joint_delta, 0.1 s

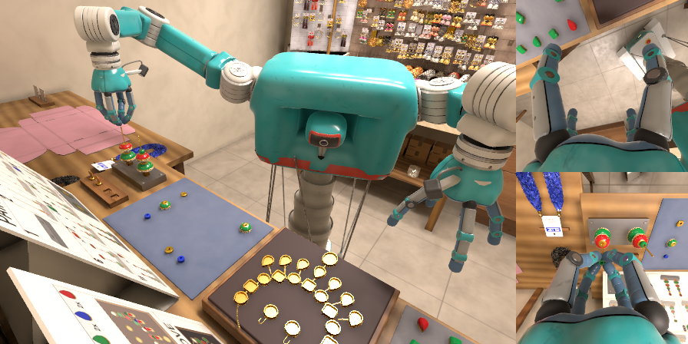R joints 69 121 -52 114 117 -94 -3, 312 -505 146, 1 0 -100, 94 35 1, 8, tips 0 -10 123, 9 0 123, 0 11 123, -12 0 123. L joints 92 55 -58 94 -80 105 -28, 485 202 120, -1 0 -100, 0 -100 0, 126, tips 0 73 123, 73 0 123, 0 -73 123, -73 0 123. Torso joints 313. Base. Camera 893 -3 431, -83 -20 -53, -25 97 3

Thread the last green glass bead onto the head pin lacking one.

R496502495505498509500492t500507497i492500495m500492496r507500496 B500500500
